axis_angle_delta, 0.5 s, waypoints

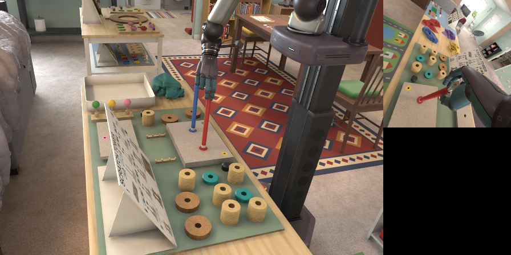R 456 76 282, 1 0 -100, 39 92 0, 26, tips 14 27 124, 24 68 126, 7 67 125, -10 40 66, -21 39 59. Base. Camera 881 1063 773, -30 -80 -51, -95 31 8

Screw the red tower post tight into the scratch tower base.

position: -0.1 -0.3 0.0; rotation: 0.00 0.01 1.00 73.1; thumb: 0.0 0.0 0.0; index: 0.0 0.0 0.0; middle: 0.0 0.0 0.0; ring: 0.0 0.0 0.0; little: 0.0 0.0 0.0
base: 0.0 0.0 0.0
